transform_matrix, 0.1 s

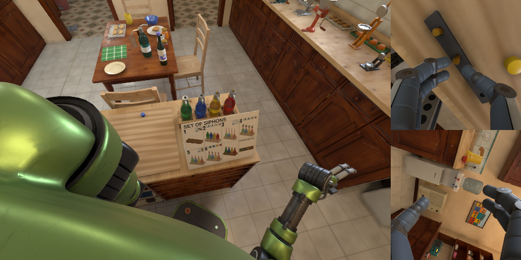R 513 -437 249, 64 -73 -24, 42 7 91, 80, tips 0 -49 145, 12 47 146, -12 48 146. L 87 651 68, -11 0 -99, 99 -1 -11, 17, tips 0 18 146, 12 -17 147, -12 -17 147. Base. Camera 93 32 885, 47 24 -85, 45 -89 0
right matrix: 0.645 0.418 0.640 0.513 0.679 0.072 -0.731 -0.437 -0.351 0.906 -0.238 0.249; gripper: 0.080; thumb: 0.000 -0.049 0.145; index: 0.012 0.047 0.146; middle: -0.012 0.048 0.146
left matrix: 0.009 0.994 -0.110 0.087 1.000 -0.009 0.000 0.651 -0.001 -0.110 -0.994 0.068; gripper: 0.017; thumb: 0.000 0.018 0.146; index: 0.012 -0.017 0.147; middle: -0.012 -0.017 0.147
base: 0.000 0.000 0.000

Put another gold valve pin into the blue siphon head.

right matrix: 0.645 0.418 0.640 0.513 0.679 0.070 -0.730 -0.437 -0.350 0.906 -0.239 0.249; thumb: 0.000 -0.050 0.145; index: 0.012 0.048 0.146; middle: -0.012 0.049 0.146
left matrix: 0.008 0.994 -0.110 0.087 1.000 -0.008 0.000 0.650 -0.001 -0.110 -0.994 0.052; index: 0.012 -0.017 0.146
